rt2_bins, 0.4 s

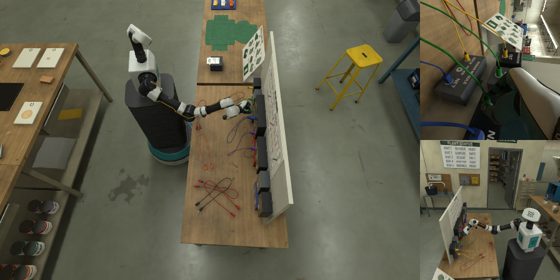R 709 -334 202, 75 -11 -66, 14 99 0, 3, tips 16 34 124, 16 59 125, 6 45 63, -10 43 55, -22 42 50. Base. Camera 372 -1251 1562, 1 47 -88, 99 -12 -5

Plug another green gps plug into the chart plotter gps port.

0 127 128 127 128 128 128 255 128 128 128 128 128 128 128 128 128 128 128 128 128 128 128 128 128 128
